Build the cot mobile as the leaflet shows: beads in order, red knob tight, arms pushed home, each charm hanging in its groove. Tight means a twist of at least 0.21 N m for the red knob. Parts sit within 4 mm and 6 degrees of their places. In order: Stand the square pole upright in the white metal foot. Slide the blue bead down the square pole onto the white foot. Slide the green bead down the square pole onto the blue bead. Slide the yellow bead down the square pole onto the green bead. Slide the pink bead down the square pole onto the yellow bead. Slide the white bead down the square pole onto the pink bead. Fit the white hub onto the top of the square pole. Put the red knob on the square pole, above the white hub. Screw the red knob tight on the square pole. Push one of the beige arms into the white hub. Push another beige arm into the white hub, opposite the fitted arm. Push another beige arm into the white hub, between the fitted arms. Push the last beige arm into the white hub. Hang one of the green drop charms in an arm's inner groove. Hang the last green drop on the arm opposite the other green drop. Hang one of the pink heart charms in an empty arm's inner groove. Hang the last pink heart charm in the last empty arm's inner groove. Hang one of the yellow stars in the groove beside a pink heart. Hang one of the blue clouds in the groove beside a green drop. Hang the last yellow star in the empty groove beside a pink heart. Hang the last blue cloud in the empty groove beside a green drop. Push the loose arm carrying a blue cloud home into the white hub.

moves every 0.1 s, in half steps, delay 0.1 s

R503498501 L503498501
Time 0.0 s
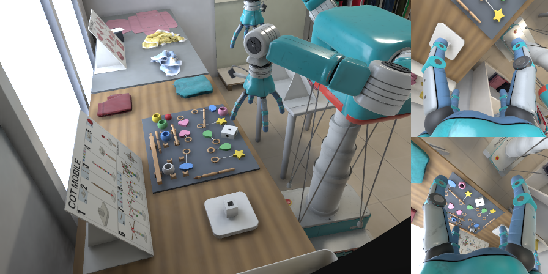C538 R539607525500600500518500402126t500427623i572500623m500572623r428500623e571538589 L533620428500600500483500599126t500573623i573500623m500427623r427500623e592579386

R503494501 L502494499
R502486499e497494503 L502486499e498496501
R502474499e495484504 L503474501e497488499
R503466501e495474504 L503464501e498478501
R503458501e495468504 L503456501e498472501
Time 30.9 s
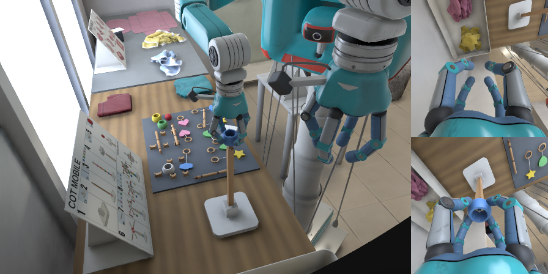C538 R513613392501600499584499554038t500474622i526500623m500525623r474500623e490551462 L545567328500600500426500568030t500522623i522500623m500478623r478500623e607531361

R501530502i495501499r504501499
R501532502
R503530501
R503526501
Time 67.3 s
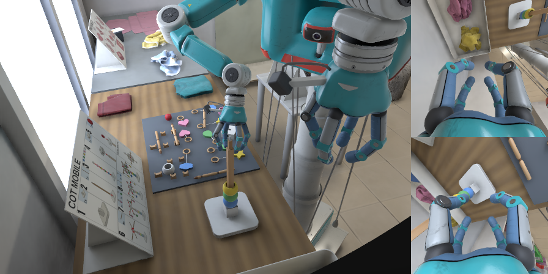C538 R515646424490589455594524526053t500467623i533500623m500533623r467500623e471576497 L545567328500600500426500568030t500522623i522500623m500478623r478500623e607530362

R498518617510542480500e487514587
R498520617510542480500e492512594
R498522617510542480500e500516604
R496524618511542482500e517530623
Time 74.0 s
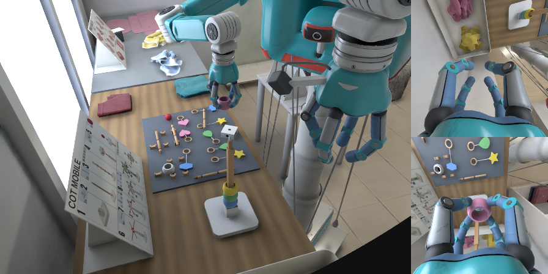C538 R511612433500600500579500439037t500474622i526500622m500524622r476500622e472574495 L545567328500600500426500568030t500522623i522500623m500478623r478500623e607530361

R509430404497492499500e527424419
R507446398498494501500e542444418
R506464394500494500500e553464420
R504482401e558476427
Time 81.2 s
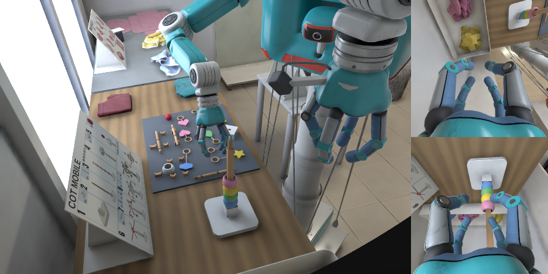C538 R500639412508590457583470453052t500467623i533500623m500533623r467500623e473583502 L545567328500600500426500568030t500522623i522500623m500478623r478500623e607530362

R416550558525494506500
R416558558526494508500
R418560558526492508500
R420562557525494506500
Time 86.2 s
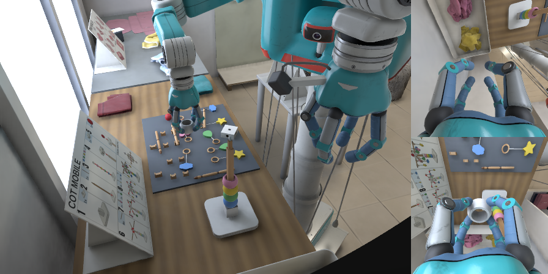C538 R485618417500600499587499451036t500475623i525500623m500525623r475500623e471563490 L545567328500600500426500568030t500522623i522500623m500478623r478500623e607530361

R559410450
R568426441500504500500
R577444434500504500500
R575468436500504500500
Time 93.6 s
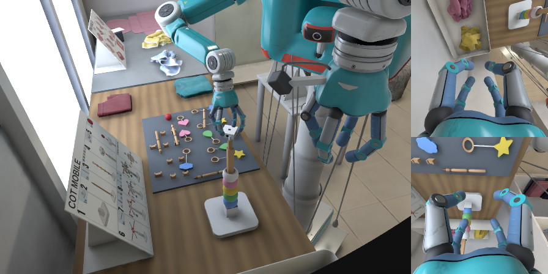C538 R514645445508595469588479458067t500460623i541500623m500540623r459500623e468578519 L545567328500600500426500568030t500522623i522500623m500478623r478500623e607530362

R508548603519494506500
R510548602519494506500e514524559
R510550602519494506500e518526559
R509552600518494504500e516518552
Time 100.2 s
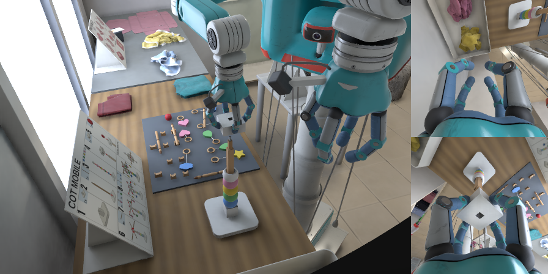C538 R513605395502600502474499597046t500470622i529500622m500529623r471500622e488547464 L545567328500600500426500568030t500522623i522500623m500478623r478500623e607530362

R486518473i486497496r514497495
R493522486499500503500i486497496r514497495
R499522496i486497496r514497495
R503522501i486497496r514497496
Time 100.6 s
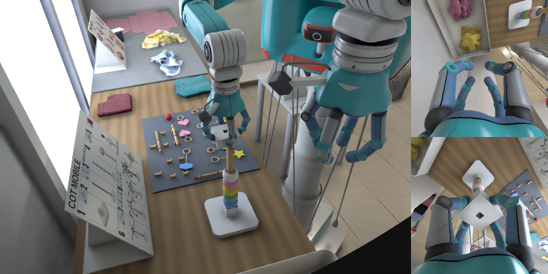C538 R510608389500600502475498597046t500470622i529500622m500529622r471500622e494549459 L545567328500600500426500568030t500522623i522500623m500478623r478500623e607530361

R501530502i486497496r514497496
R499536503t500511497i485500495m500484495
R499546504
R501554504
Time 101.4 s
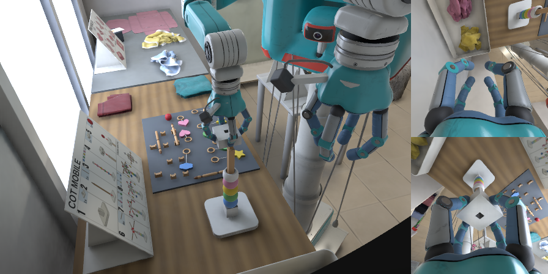C538 R510608388501600502475499597046t500470623i529500622m500529622r471500621e495550458 L545567328500600500426500568030t500522623i522500623m500478623r478500623e607531361

hold
hold
R501502502
hold
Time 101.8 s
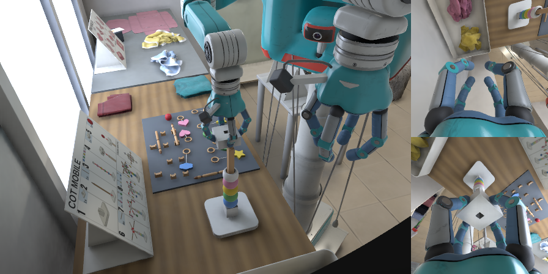C538 R510608389500600501475499597046t500470623i529500622m500529622r471500622e494549459 L545567328500600500426500568030t500522623i522500623m500478623r478500623e607530362

hold
hold
R502488506
R504478507
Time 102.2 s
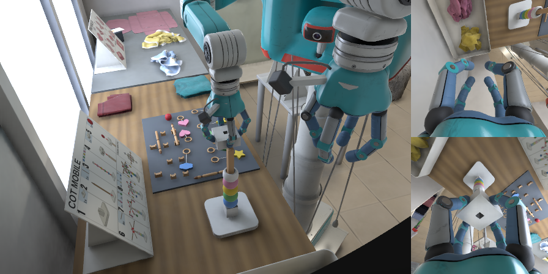C538 R510608388500600501475499597046t500470623i529500622m500529622r471500622e494549459 L545567328500600500426500568030t500522623i522500623m500478623r478500623e607530362

R510474518
R519480531
R525484542
R526490544501498502500
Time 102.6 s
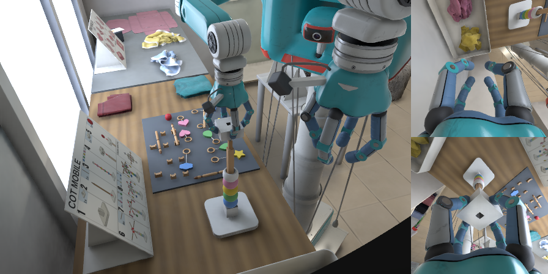C538 R513604393500600501475499597045t500470623i529500622m500529622r471500622e491547461 L545567328500600500426500568030t500522623i522500623m500478623r478500623e607530362

R523492536
R517494526
R509496514
hold
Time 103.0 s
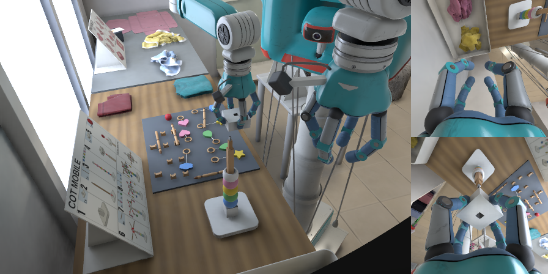C538 R517603400499600501474499597045t500470623i529500622m500529622r471500622e487545465 L545567328500600500426500568030t500522623i522500623m500478623r478500623e607530362

hold
hold
R496502489
R487508475
R483512468501500497500
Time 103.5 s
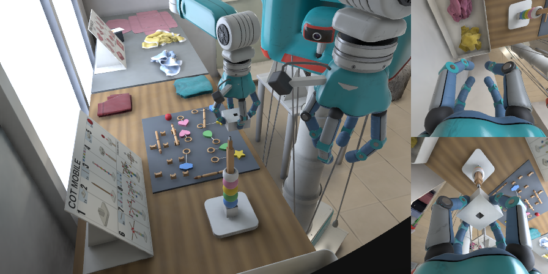C538 R516604399499600501474499597045t500470623i529500622m500529622r471500622e487546465 L545567328500600500426500568030t500522623i522500623m500478623r478500623e607530362

R485514467
R491520480
R498524494
R501520502
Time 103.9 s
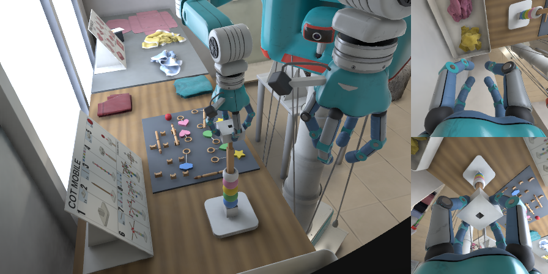C538 R513608392501600502474498597045t500470623i529500622m500529622r471500622e492549461 L545567328500600500426500568030t500522623i522500623m500478623r478500623e607530362

R501514502
R501514502
R503514501
R503516501
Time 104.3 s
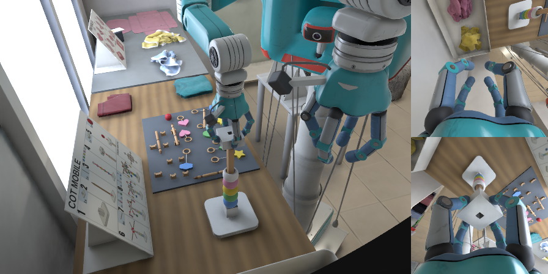C538 R513613392500600502474498597045t500470623i529500622m500529622r471500622e492551461 L545567328500600500426500568030t500522623i522500623m500478623r478500623e607530361

R501516502
R501516502
R503514501r515500495
R503506501
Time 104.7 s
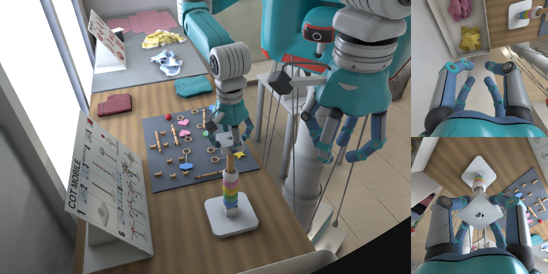C538 R513617392500600502474498597045t500470623i529500622m500529622r471500622e492553461 L545567328500600500426500568030t500522623i522500623m500478623r478500623e607530361

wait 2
Rt500508497i489500497m500488496r512500496
Rt500503499i496500499m500496499r504500499
Rt500499500i501500500m500501500r499500500
Rt500498500i502500500m500502500r498500500
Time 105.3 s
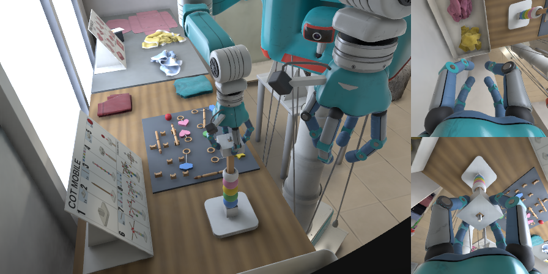C538 R513618392500600502474499597047t500470623i530500622m500530622r470500622e492554460 L545567328500600500426500568030t500522623i522500623m500478623r478500623e607530362

Rt500497500i503500500m500503500r497500500
R501500504t500496500i504500500m500504500r496500500
Rt500492501i509500501m500508501r491500501
R501498502t500492500i510500501
Rt500495500i506500501r495500501
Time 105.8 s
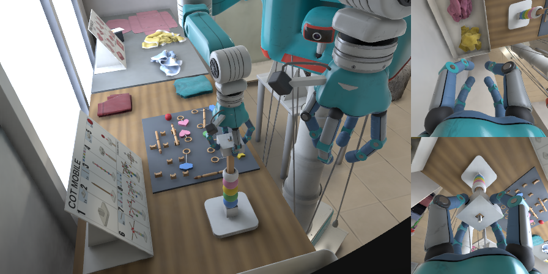C538 R513618392500600502474498597056t500465623i534500622m500534622r466500622e492554461 L545567328500600500426500568030t500522623i522500623m500478623r478500623e607530362

Rt500499500i502500500
hold
hold
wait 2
R503494501
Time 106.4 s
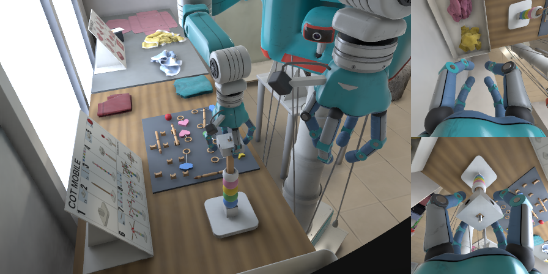C538 R513618392500600502474498597065t500460623i540500623m500539623r461500623e492554461 L545567328500600500426500568030t500522623i522500623m500478623r478500623e607530362

R501478502
R498460507
R489446525
R480444547
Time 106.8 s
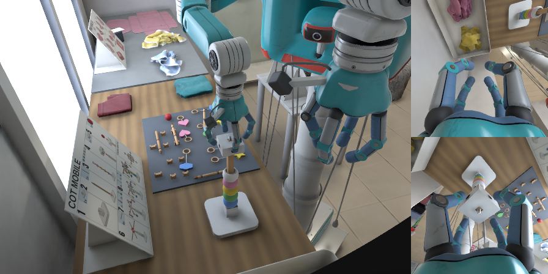C538 R513613393500600502474498597065t500460623i540500623m500539623r461500623e491552461 L545567328500600500426500568030t500522623i522500623m500478623r478500623e607530361

R468460572
R456486593
R451506604
R451518604500500500500
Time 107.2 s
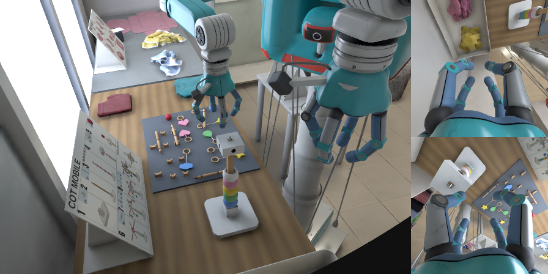C538 R504606410500600501474499597065t500460623i540500623m500539623r461500623e479547474 L545567328500600500426500568030t500522623i522500623m500478623r478500623e607530362

R453530603
R455540602
R455548598
R457552595
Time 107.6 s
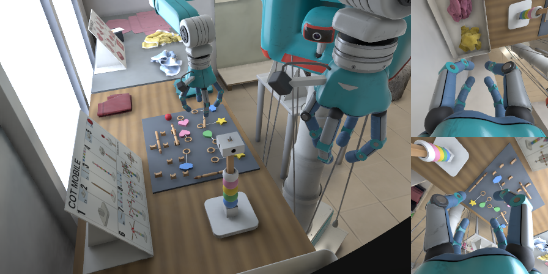C538 R494614432500600501474499597065t500460623i540500623m500539623r461500623e467549496 L545567328500600500426500568030t500522623i522500623m500478623r478500623e607530362

R456552593
R457552595
R457552595
R457554595
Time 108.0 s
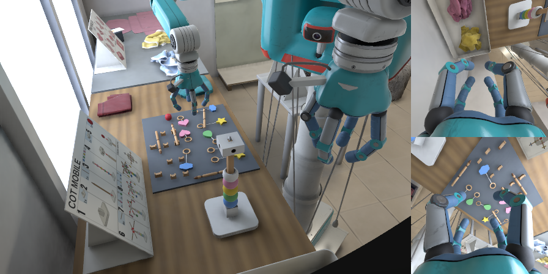C538 R484627453500600501474499597065t500460623i540500623m500539623r461500623e463552517 L545567328500600500426500568030t500522623i522500623m500478623r478500623e607530362

R457554595
R456552593498500501500
R457552595
R457552595
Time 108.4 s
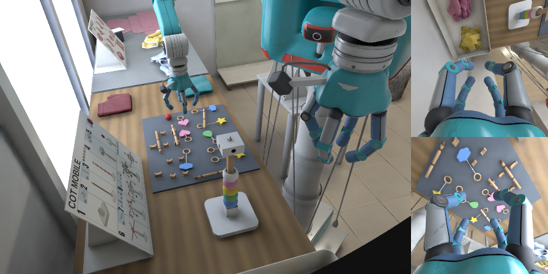C538 R474639474500600500474500597065t500460623i540500623m500539623r461500623e464553536 L545567328500600500426500568030t500522623i522500623m500478623r478500623e607530362

R457552595
R457552595e516490552
R457554595500502500500
R456552593
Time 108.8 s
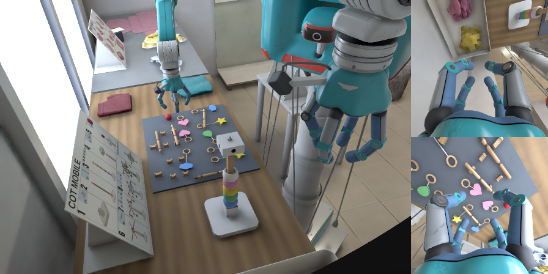C538 R464651494500600500474500597065t500460623i540500623m500539623r461500623e467552550 L545567328500600500426500568030t500522623i522500623m500478623r478500623e607530362

R456554593
R457556591
R462552581
R468546568
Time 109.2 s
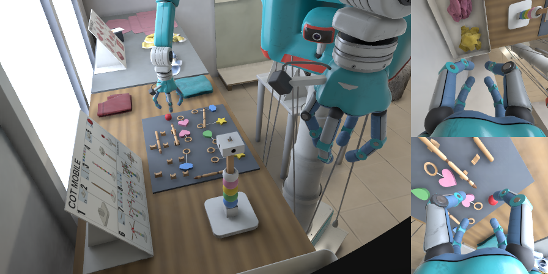C538 R454664514500600500475500597065t500460623i540500623m500539623r461500623e470554557 L545567328500600500426500568030t500522623i522500623m500478623r478500623e607531362

R479536550
R488524532
R494510515
hold
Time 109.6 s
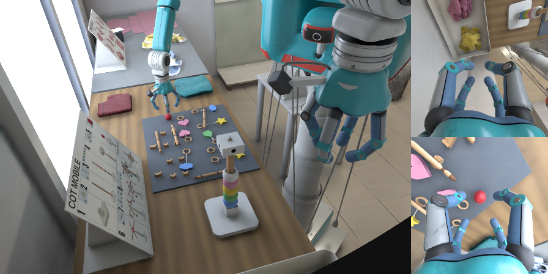C538 R450672524500600500475500597065t500460623i540500623m500539623r461500623e471558559 L545567328500600500426500568030t500522623i522500623m500478623r478500623e607531362

hold
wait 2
Rt500504500i496500500m500496500r504500500
Rt500512500i488500500m500488500r512500500
Rm500489500
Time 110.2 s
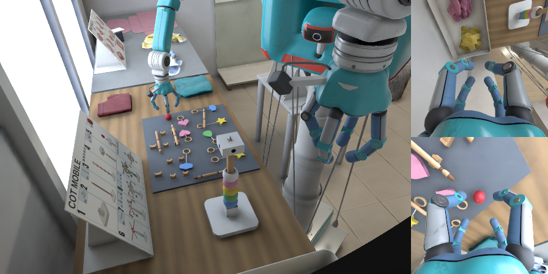C538 R450672524500600500475500597062t500462623i538500623m500538623r462500623e471558559 L545567328500600500426500568030t500522623i522500623m500478623r478500623e607531362

Rt500504499i495500499m500494499r506500499
Rt500503500i498500500m500497500r502500500
Rt500504499i497500499m500495499r504500499
Rt500509498i489500498m500489497r511500497
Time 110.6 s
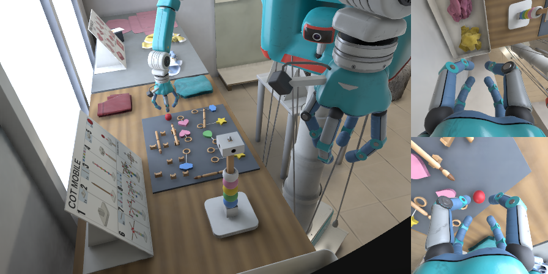C538 R450672524500600500475500597045t500471623i530500622m500529623r471500623e471558559 L545567328500600500426500568030t500522623i522500623m500478623r478500623e607531362

Rt500501500i499500500m500498500r502500500
R501502502t500498501i500500501m500502501r498500501
R503516501
R502532499497500499500
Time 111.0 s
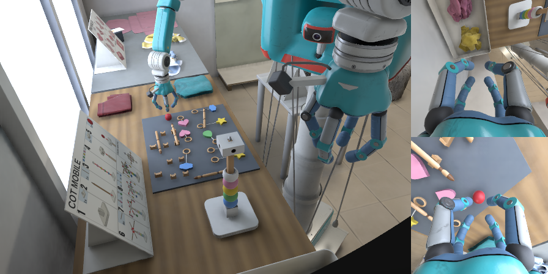C538 R450673524500600500475500597038t500474623i527500622m500525623r474500623e471558558 L545567328500600500426500568030t500522623i522500623m500478623r478500623e607531362

R500542500
R501548497
R502540499
R500528500
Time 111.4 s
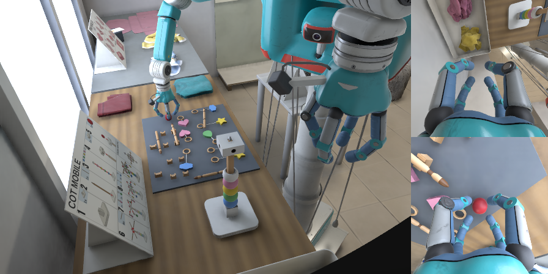C538 R450683523501600499475501597041t500473623i527500623m500527623r472500623e471566556 L545567328500600500426500568030t500522623i522500623m500478623r478500623e607531362

R501514502
hold
hold
Rt500504500i496500500m500496500r504500500
Rt500512500i489500500m500488500r512500500
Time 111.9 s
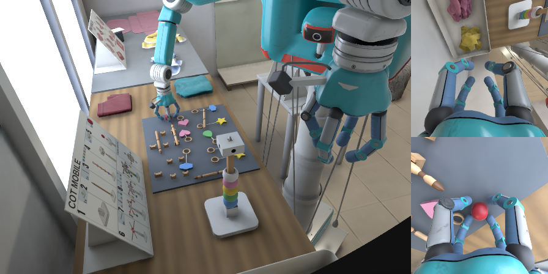C538 R450686523501600499475501597041t500473623i527500623m500527623r472500623e471569554 L545567328500600500426500568030t500522623i522500623m500478623r478500623e607531362

Rt500512500i488500500m500488500
Rt500503499i497500499m500496499r504500499
Rt500506497i491500496m500490495r508500496
Rt500511493i484500491m500482490r516500491
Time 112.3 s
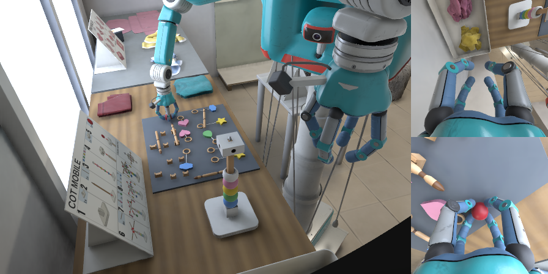C538 R450685523501600499475501597027t500480624i521500623m500521624r480500624e471569554 L545567328500600500426500568030t500522623i522500623m500478623r478500623e607531362

Rt500514493i481500490m500480489r518500490
Ri482500491m500481490r517500491
Rt500512494i483500492
Rr516500492
hold
